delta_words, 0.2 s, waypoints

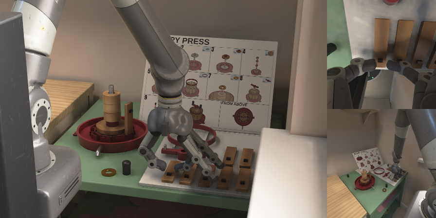R 23 646 1251, 2 100 0, 97 -2 -23, 20, tips 0 -23 158, 30 125 157, 0 20 161, -30 117 164. Base. Camera 683, 0 36 93, 100 -1 0

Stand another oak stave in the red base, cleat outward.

R right 0 cw 1 close 2t500502500i500499500m500498500r500507494 B501500500
